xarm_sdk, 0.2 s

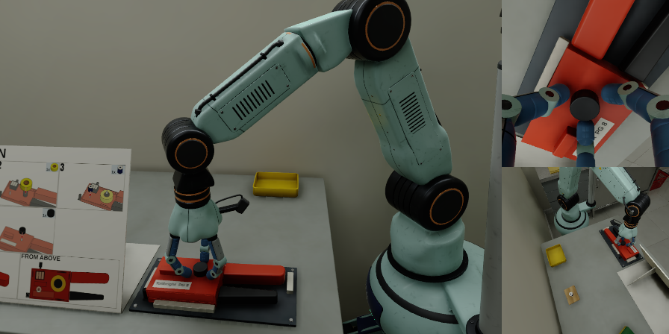R 409 183 56, 1 0 -100, 0 100 0, 35, tips 0 -25 147, 22 13 147, -22 13 147. Camera 237 656 508, 13 -89 -44, -99 -13 -3
arm.set_servo_cartesian([409.2, 182.7, 55.5, -179.9, 0.5, 179.8])
arm.set_gripper_position(208)
arm.move_thumb(0.0, -25.2, 146.9)
arm.move_index(22.0, 12.8, 146.8)
arm.move_middle(-22.0, 13.0, 146.7)

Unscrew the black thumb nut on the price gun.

arm.set_servo_cartesian([409.2, 182.7, 55.4, -179.9, 0.5, 153.3])
arm.set_gripper_position(213)
arm.move_thumb(0.0, -26.1, 146.7)
arm.move_index(22.0, 12.4, 146.4)
arm.move_middle(-22.1, 13.0, 146.8)
